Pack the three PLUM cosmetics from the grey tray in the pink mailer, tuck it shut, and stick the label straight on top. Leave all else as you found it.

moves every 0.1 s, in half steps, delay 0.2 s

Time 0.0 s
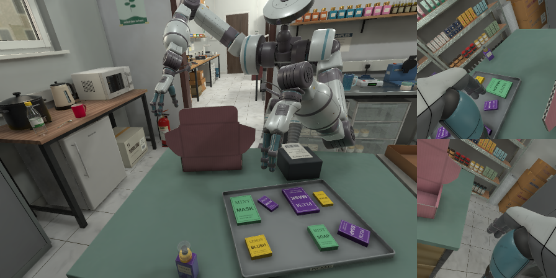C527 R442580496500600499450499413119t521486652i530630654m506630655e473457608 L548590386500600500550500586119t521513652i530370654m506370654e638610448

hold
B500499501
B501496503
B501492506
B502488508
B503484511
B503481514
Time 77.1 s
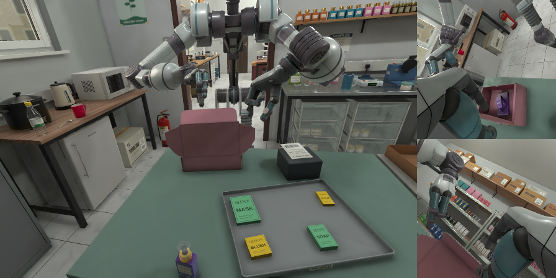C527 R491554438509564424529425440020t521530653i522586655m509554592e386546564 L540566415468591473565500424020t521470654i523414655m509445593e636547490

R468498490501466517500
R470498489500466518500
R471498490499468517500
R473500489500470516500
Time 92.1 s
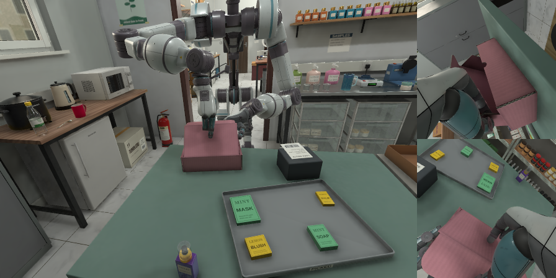C527 R497583435501592539498539408048t521511654i521604655m509554593e405502506 L523597436504514401600508505000t522454651i525436654m509444579e627599570

Lt498490497i502512496
Ri500501499 Lt499496499i500505498
Lt499500500i499500500
Ri500501500 Lt500500499i500499500
Ri500501500 Lt500501500i500499500
hold
L500500500t500502500i500498500
Lt500507500i499491500m500501503
Lt500512501i498485500m500501507
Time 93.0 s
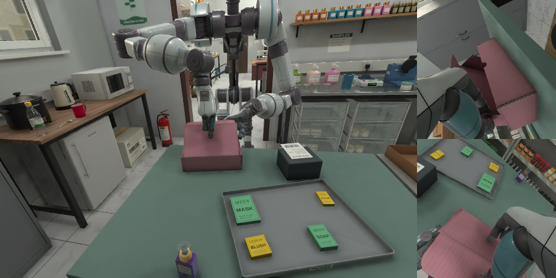C527 R497583435501592538498538408049t521511654i521605654m509554593e405502506 L523597436504514401600508505000t522457652i525435654m509444579e627599570

Lt500509501i498487500m500501504
Ri500500501 Li499492501m500501508
Lt499500501m500500507
Lm500500506
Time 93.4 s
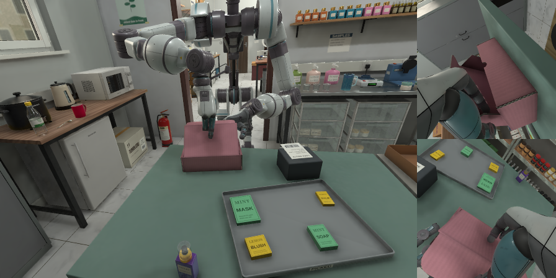C527 R497583435501592538498538408049t521511654i521606654m509554593e405502506 L523597436504514401600508505013t522467653i524421654m509445584e627599570

Lt500498500
Lt500499500m500500502
Li499500500
L500500503
L499498511
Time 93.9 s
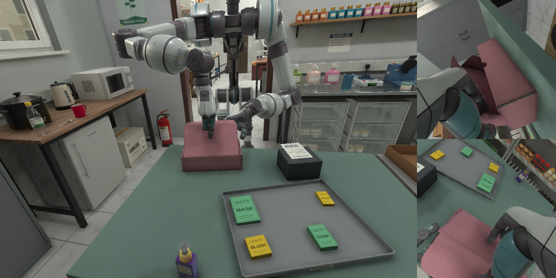C527 R497583435501592538498538408048t521511654i521605655m509554593e405502506 L523597436504514401600508505014t521466653i523418655m509446592e627599570

L499496524
Ri500500499 L498494544
L500490562t500499500i500502500
L524486559506502500500t500495500i501506500
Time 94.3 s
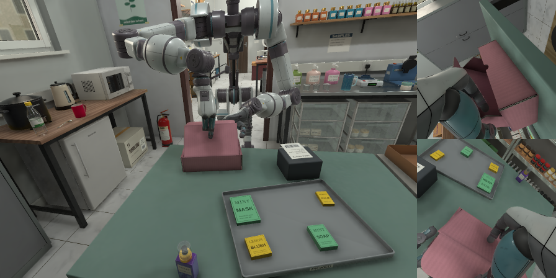C527 R497583435501592538498538408048t521511654i521605655m509554593e405502506 L523597439504514401600508505014t521467653i523418655m509446592e627599572

L555482540514504504500t500495500i501506500
L572480502522506508500t500495500i501506500
L572480468530508511500t500495500i501506500
L560480444534508513500t500496500i501506500
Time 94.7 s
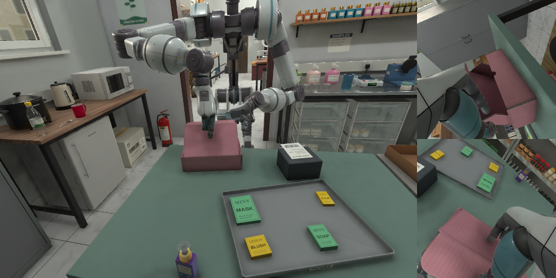C527 R497583435501592538498538408049t521511654i521606654m509554593e405502506 L530594450502521402599509504007t521462653i524423655m509446593e636596579

Ri500499501 L544484437536508511500t500495500i501506500
L528486434536510511500t500495500i501506500
L520486434536510511500t500495500i500506500
L508488433536510511500t500495500
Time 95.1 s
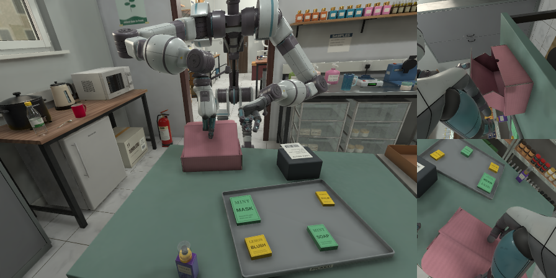C527 R497583434501592538498538408048t521511654i521605655m509554593e405502506 L541592439494543410599517502000t522457653i525431655m509446593e659581558

L498492433536510511500t500495500e525418390
L490494435536508511500t500498499i501502499e510422394
R498502501 L481498440537508513500t500497498i500502499m500500499e501422397
L475498443536510511500t500497499i500501500e493424401
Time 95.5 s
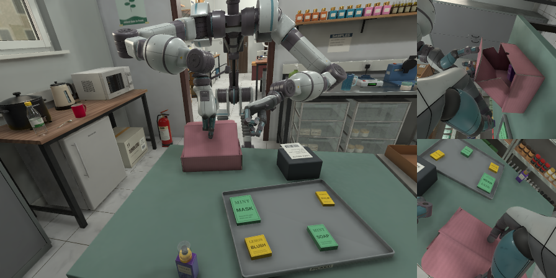C527 R497583435501592538498538408048t521511654i521605655m509554593e405502506 L541591427484564424597525501000t522452654i525435655m509446593e667564534

L472502445536510511500t500495499i499500500e481434409
L467504449536508511500t500494499i500501500m500500498e467448418
L463508453536508511500
Ri500499499 L458510457534508513500m500500498
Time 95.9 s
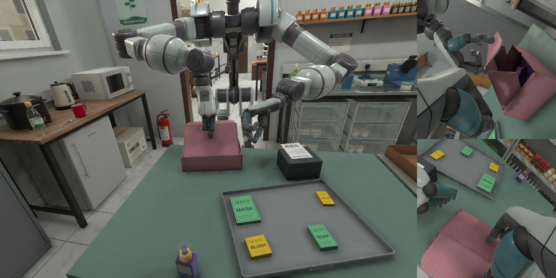C527 R497583435501592538498538408049t521511654i521605655m509554593e405502506 L536591416475579444595532502000t521453654i525436655m509446592e666549514

L454512461534508513500m500500498
L451516463536508511500m500500497
L449518465536508511500m500500497
L446526467536508511500i501503499
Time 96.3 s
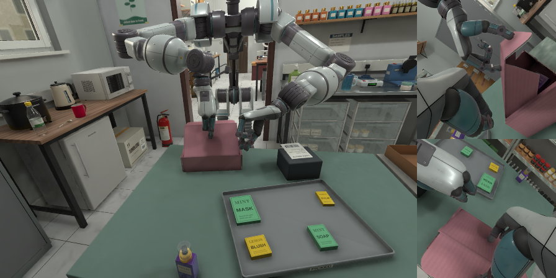C527 R497583435501592538498538408049t521511654i521606654m509554593e405502506 L528594408466587464592538505000t521452653i525435655m509446589e654547502

L443530470534508513500
Ri500498501 L437536475533508511500m500500499
L432542482533508511500e391512464
L431544496525506508500e404510474
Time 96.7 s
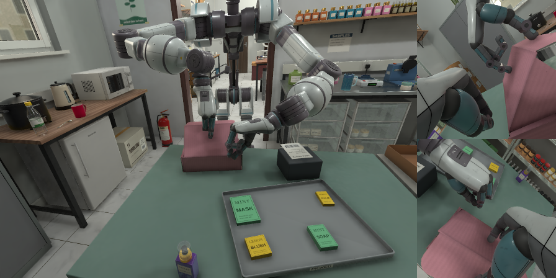C527 R497583435501592538498538408049t521511654i521606654m509554593e405502506 L515600402455589493588545511000t521451653i525435655m509446586e634552493

L437544509517502504500e426512490
L455532518507500502500e460514502
L475518523t500497499
L492510525
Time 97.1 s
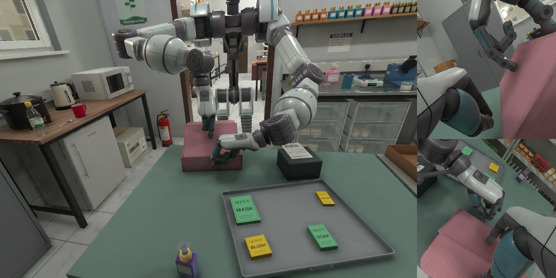C527 R497583434501592538498538408048t521511654i521605655m509554593e405502506 L501608402450586510586548515000t521451653i525435655m509446586e614555488

L498502523
Ri501499500 L502500514
Lt500498499i500503499
hold
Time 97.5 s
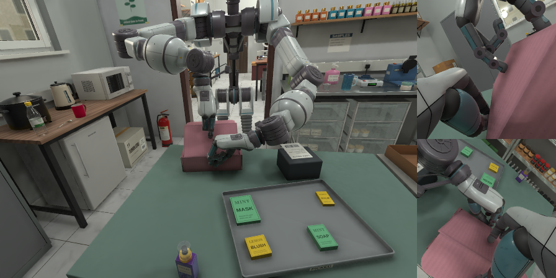C527 R497583435501592538498538408048t521511654i521605655m509554593e405502506 L499610407450586509586548515000t521451653i525435655m509446586e614557490

hold
R498508501490500501500
R498514501480500501500
R498516501479502502500
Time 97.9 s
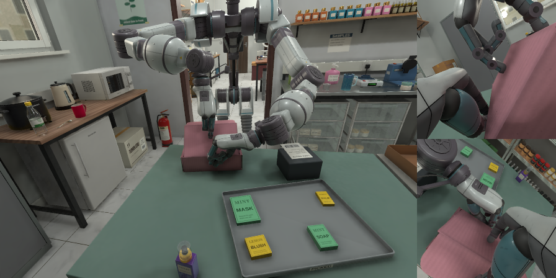C527 R497583434501593538498538407048t521511654i522605655m509554593e405502506 L499610407450586509586548515000t521451653i525435655m509446586e615558490

R499516498482502500500 Li501502499
R499516493484500500500i499501500
R501516492487500500500
R499518490490500501500
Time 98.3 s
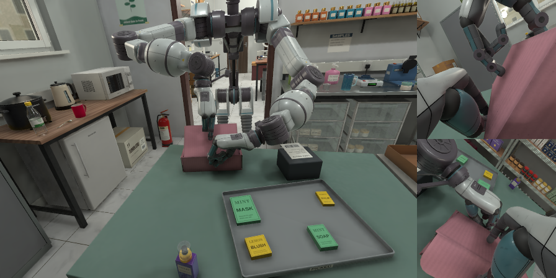C527 R497586434500597524497524403049t521510654i522604655m509554593e403504509 L499610408450586509586548515000t521451653i525435655m509446586e615558490

R498518488492500499500t501503500i500501500
R497518484e502504499
R499518483494500500500t500505500
R500516487493500501500t500507500
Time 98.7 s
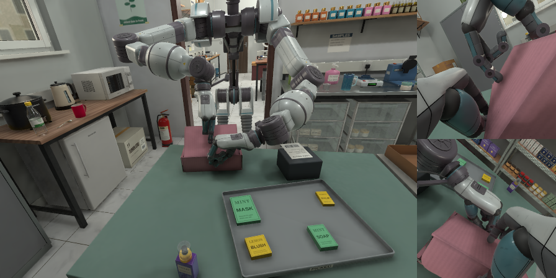C527 R497589432500598519498519402052t521507653i521605655m509554593e402507510 L499610408450586509586548515000t521451653i526434655m509446586e615558490

R499514496490500501500t500509500 Li500503499
R498512501486500499500t501510500
R498516504482500500500t501511500
R498520507477500501500t501511500
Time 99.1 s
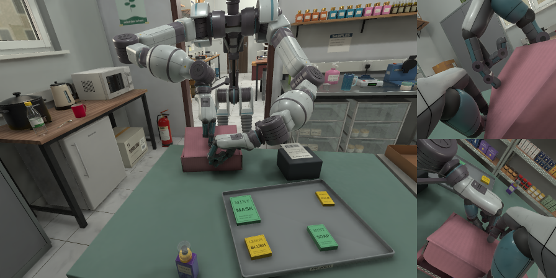C527 R497592431500599514498514401053t521506653i521605655m509554593e402508510 L499610408450586509586548515000t521451653i525434655m509446586e615558490

R500520506476500502500t501511500
R498518507476500499500t500508500i500496500m500500499
R498516507476500499500t501511501i501491500m500500496
R499516508477500501500t501513500i501489499e491522518
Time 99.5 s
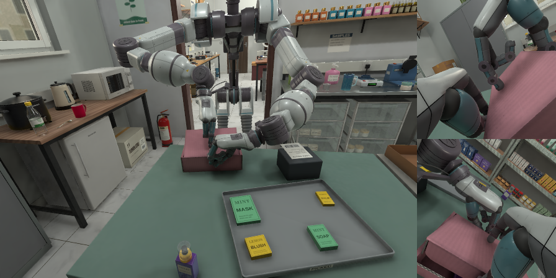C527 R497595432499600500498500400051t521508653i521605655m509554593e400512514 L499610408450586509586548515000t520451653i525434655m509446586e615558490

R499514508480500501500t500509501i501495500m500500496
R499512508483500501500t500506500i500498500m500500496
R499512508487500500500t500503500i500501500m500500496 Lt501497499
R498510504494500500500t500502500i500501500m500500496
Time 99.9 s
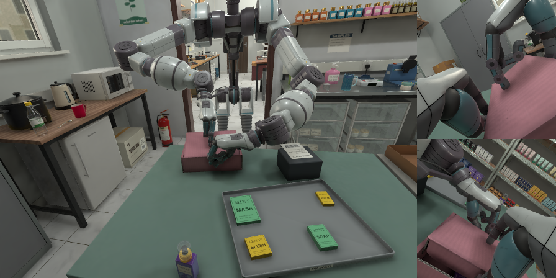C527 R497598434499599486498486401046t522511653i522600655m509555588e398516518 L499610407450586509586548515000t520451653i525434655m509446586e615558490

R497508500504500499500t500502500i500501500m500500498
R497508497510502499500t500502500i500501500m500500501
R498510494513502500500t500502500m500500503
R498514494516500500500m500500503
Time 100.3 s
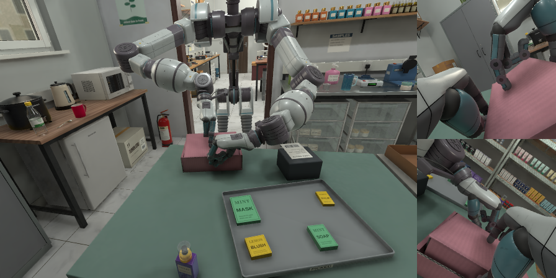C527 R497599435500599484498484401050t522508653i522604655m509555584e397518519 L499610408450586509586548515000t520451653i525434655m509446586e615558490

R496516495518500500500m500500503
R496520495521500500500 L499502498
R496518493523500499500e513482478
R497516490524502501500t500506500i501498500m500500499
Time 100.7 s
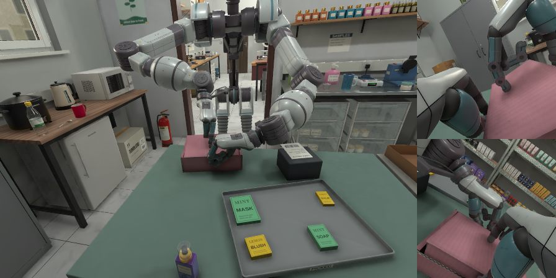C527 R497599435500600491498491400052t521507653i521605654m509555588e398517518 L499610408450586509586548515000t520451652i525434655m509446586e615558490

R497518490527502501500t500507500i501497501m500500498
Ri501498501m500500497
hold
Rt500501500i500503500m500500506
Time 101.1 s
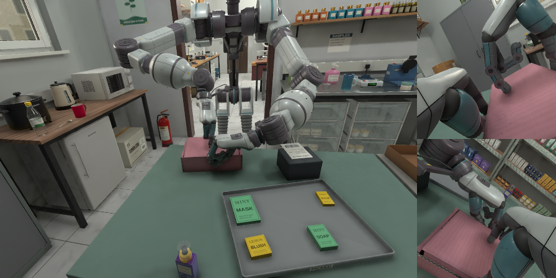C527 R497599434500600502497502400051t521507653i521603654m509555587e400513515 L499610408450586509586548515000t520451652i525434655m509446586e614558490

Ri500505500
R498510501t500502500i500499500 L502498499t501498499
R497502500506498500500t500506500i500493500 L509492492t501503500i500497501m500500502
R496490498506496500500t500509500i500489500 L520484486500496500500t501513501i498487501m500500505
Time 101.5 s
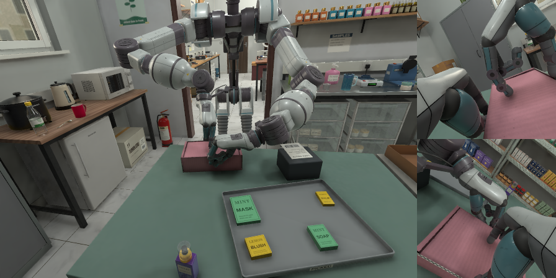C527 R497600434500600504498504400046t522511653i522602654m509554591e400513514 L499610408451586510586548515000t520451652i525434655m509446586e615558490

R493468498506492500500t500510500i501488500 L535472483500488500500t501519501i498480500m500500507
R488448495503486500500t500511500i501490500 L547462484498478501500
R472448492500484500500t500510500i501490500e474456519 L556460489497470503500t500508500i499491499e589490527
R457462492502484499500t500509500i501490501 L556466498497464503500
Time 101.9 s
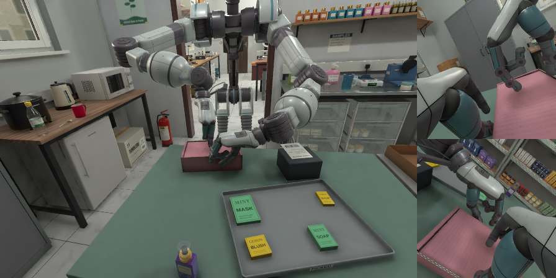C527 R496595434500600507502507400031t522521653i522591654m509555593e399511514 L504606405450586507586548520012t521465653i524419655m509446592e619557490

R446476488502484499500t500509500i501490501 L552474503497462503500
R440486488502486499500t500510500i500496500 L549478505497462503500t500499500i499501500
R442492487500488500500t500503500i501496500 L545484509497466503500t500499500
R447492487500488500500t499503500i500498500 L540486510497470503500
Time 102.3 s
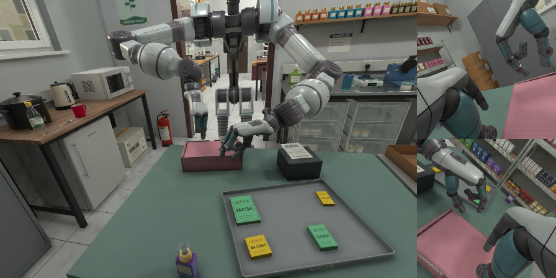C527 R487588432499600507514507401013t522533653i523579655m509555593e393504519 L515599403449586492577549540020t521470653i523414655m509446593e638554496

R455494491500490500500t500501499i500497499e483482520 L533492514497474503500e552476519
R462496493502492499500t500507498i501492498m500500498 L526492512497476503500e536504530
R465496493500492500500t500502500i500501500m499500500 L520496514498480504500e518536543
R467496492500492500500t500501500i500499500 L520494512498480504500e507556554
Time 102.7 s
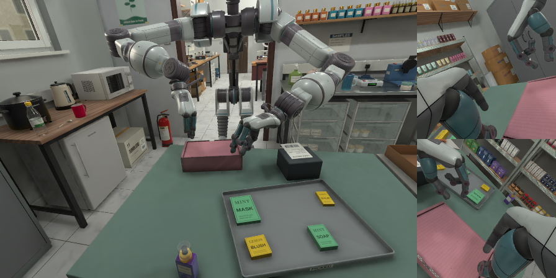C527 R477586430498600506521507402008t521537653i524576655m509555593e388500525 L523596405451585480567551553018t521469653i522415655m509446593e653546500

R464494491500492500500t501507499i501493498m500500498 L526498512498476501500e497578571
R454492489500490500500t501514496i502486495m501500496 L533498514497470500500e489594586
R453494490500490500500t499498501i499505501m500500501 L537500519496466501500e476602599
R464494494502492499500t499493502 L539500522496462501500e463608608
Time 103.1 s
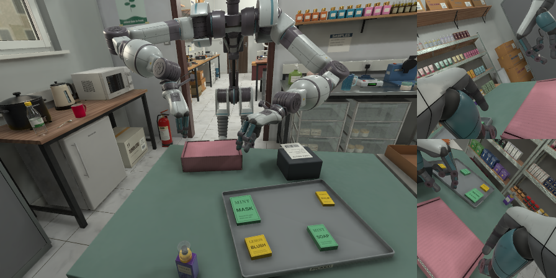C527 R469585428498600506528507404000t522544652i525569653m508555591e385498529 L528595407454584470556553564018t521469653i522415655m509446593e655557511

R478496495 L542502522496460501500e448606612
R490500498 L542508522497460503500
L539506522496460501500
L539508525496460501500
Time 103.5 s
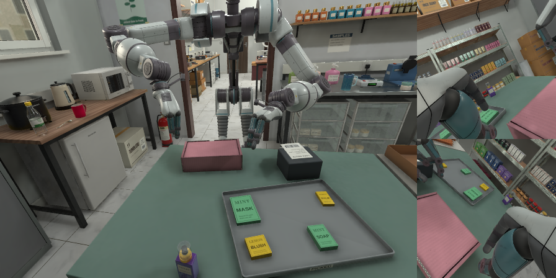C527 R462584427498600507532507406004t521541653i524576655m508555593e383496532 L537594411462582457536556575018t521469653i522415655m509446593e649577532

L539510527496460501500
L539508527496460501500
L539508527497460500500
R500502500 L540510526497460500500
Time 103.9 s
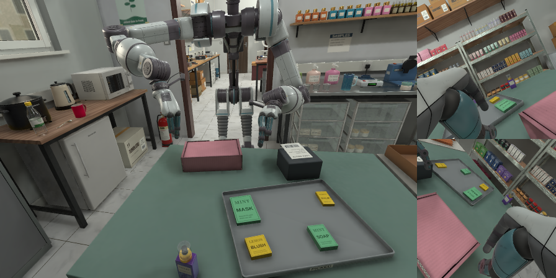C527 R462584426498600507532507406005t521540653i524576655m508555593e383496532 L545595415472580447516558580018t521469653i522415655m509446593e634594553

L542512528497460500500e404532579
L544512531497460500500e435520563
L550512531497460500500e469510547
L558516535497460500500e495504538
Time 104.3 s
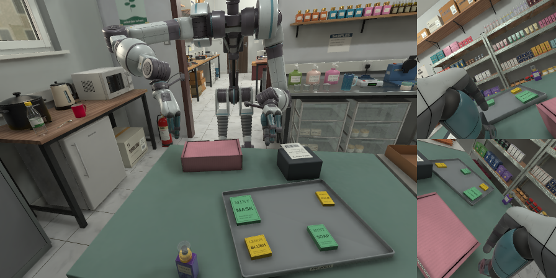C527 R462584426498600507532507406005t521540653i524576655m508555593e383496532 L555596420486578440493560580018t521469653i522415655m509446593e615603571

L567516533497468500500e519498531
L577522526500482500500e526496541
L571524513500492500500
L546522495
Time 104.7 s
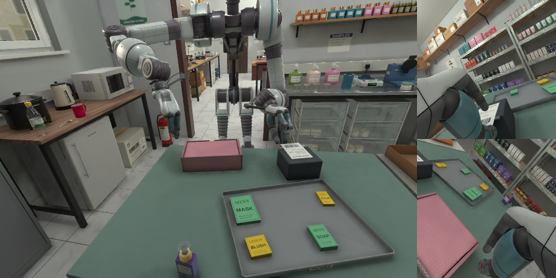C527 R462584426498600507532507406005t521540653i524576655m508555593e383496532 L568598427502577436472562573018t521469653i522415655m509446593e614603580

L520516486
L505508488
hold
hold
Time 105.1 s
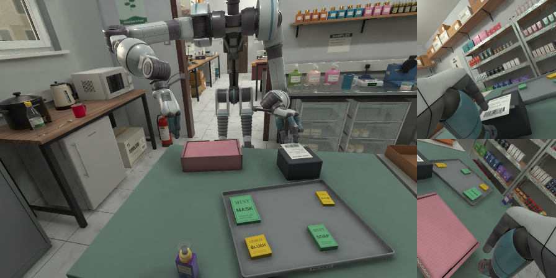C527 R462584426498600507532507405005t521540653i524576655m508555593e383496532 L578602427504577436469562572018t521469653i522415655m509446593e618603584

hold
hold
L500502494
L502504487
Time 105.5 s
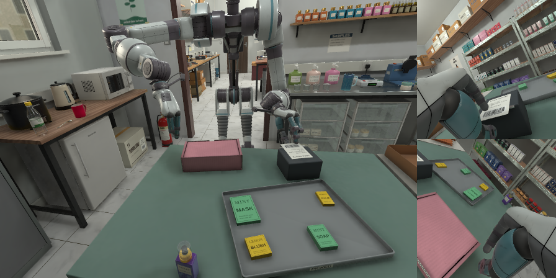C527 R462584426498600507532507406005t521540653i524576655m508555593e383496532 L578602427504577436469562572018t521469653i522415655m509446593e617603583

L502502480
L500500479
L502498480
L503498485t500499500i500502500
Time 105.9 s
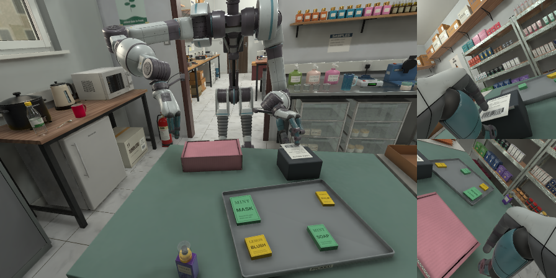C527 R462584426498600507532507406005t521540653i524576655m508555593e383496532 L579603424504577436469562572018t521469653i522415655m509446593e617603581

L501496492t500495500i501505500
L499494498
L497492503t500496500i501505500
L497492503t500496500i500505500
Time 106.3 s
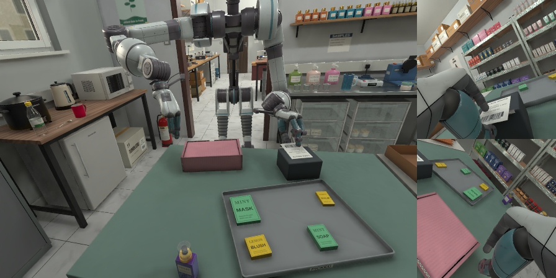C527 R462584426498600507532507406005t521540653i524576655m508555593e383496532 L579602421504577436469562572014t521466653i523418655m509446593e617603578

L498494501t500496500i500505500
L498496501t500496500i500505500
L498496501t500496500i501505500
L498496501t500496500i501505500
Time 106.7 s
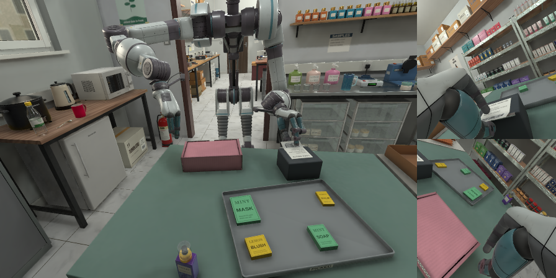C527 R462584426498600507532507406005t521540653i524576655m508555593e383496532 L578601422504577436469562572007t522462653i524423655m509446593e617603578

L498496501t500496500i501505500
L497498503t499496500i500505500
L498502504t499496500i500505500
L498504504t500495500i501505500
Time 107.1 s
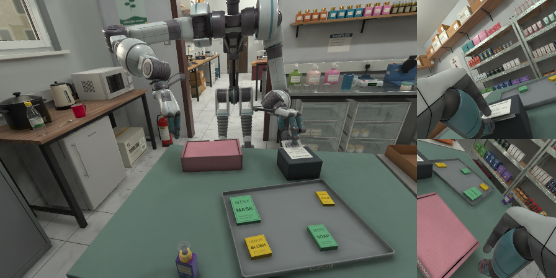C527 R462584426498600507532507406005t521540653i524576655m508555593e383496532 L578600422504577436469562572000t522456653i525430655m509446593e616603578

Lt500495500i500502500
L498502501t501497499i501505498
Lt501491496i502513495m500500497
Lt502485494i503519492m500501496
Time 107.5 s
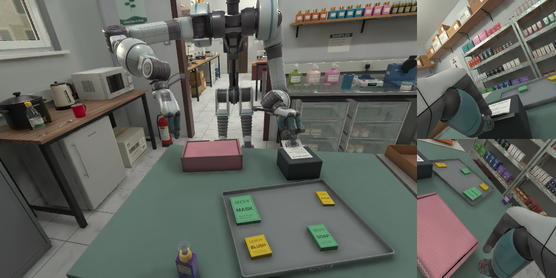C527 R462584427498600507532507406005t521540653i524576655m508555593e383496532 L578600423504577436469562572000t521453654i525432656m509446593e616603579

Lt502485494i503520492m500501496
Lm500500496
Lt502486495i504518493m500500496
Lm500500496
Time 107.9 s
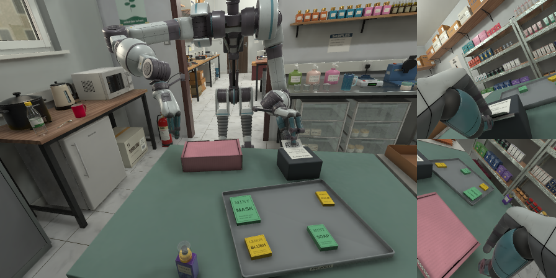C527 R462584426498600507532507406005t521540653i524576655m508555593e383496532 L578600422504576436469562572000t521451652i525433655m509446589e616603579

Li503519493m500500496
Li501519492m500500496
L497500503t500488496m500500496
L500496500i503518493m500499497
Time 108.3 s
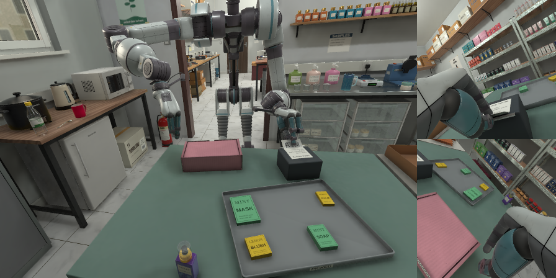C527 R462584426498600507532507406005t521540653i524576655m508555593e383496532 L578600423504576436469562572000t522450652i526434655m509446583e616603579

L499490496
L498484494i502518492m500498498
L498482494e513496484
L498478494e513496484
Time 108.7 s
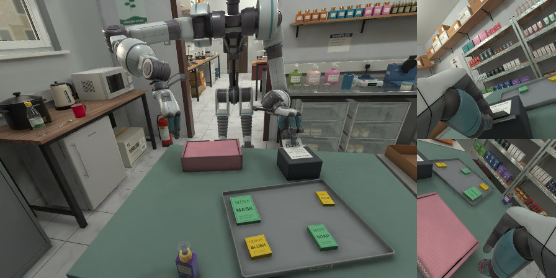C527 R462584426498600507532507406005t521540653i524576655m508555593e383496532 L578599422504577436469562572000t522450652i526434655m509445580e616603578

L499480493e508496485
L499478493t502488495i502518493e503498485
L499470490t502490497i502515495e504498481
L500454487t501492497i502514495
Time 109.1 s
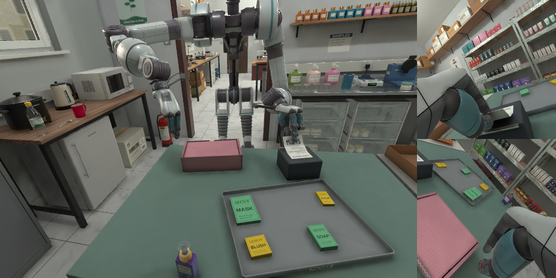C527 R462584426498600507532507406005t521540653i524576655m508555593e383496532 L578595420504577436469562572000t522450652i526435655m509444578e618602575

L501438486t501497499i501508497
L501432486t501496499
L501436486i501507498
L501452489
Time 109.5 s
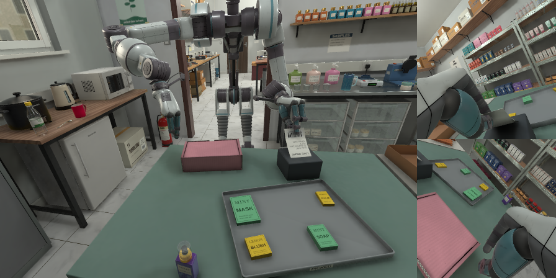C527 R462584426498600507532507405005t521540653i524576655m508555593e383496532 L578585418504577436469562572000t522451652i525436655m509444578e618602569

L501468492e509494477
L500486497e510496487
Le505498496
hold
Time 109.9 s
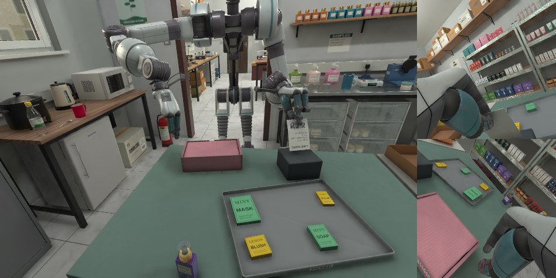C527 R462584426498600507532507406005t521540653i524576655m508555593e383496532 L578576416504577436469562572000t522452652i525436655m509444578e619601562

hold
L486500502
L471500503
L446500507
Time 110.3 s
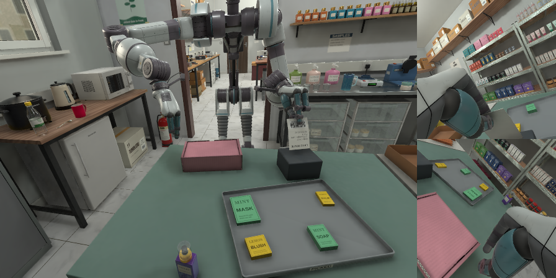C527 R462584426498600507532507406005t521540653i524576655m508555593e383496532 L578575416504577436469562572000t522452653i525436655m509444578e619600562

L424502509499502498500e471504485
L408502512497504500500t501494498i501508497e483500477
L408500512494504500500e478500480
L408500512494504500500i501507497e485496473
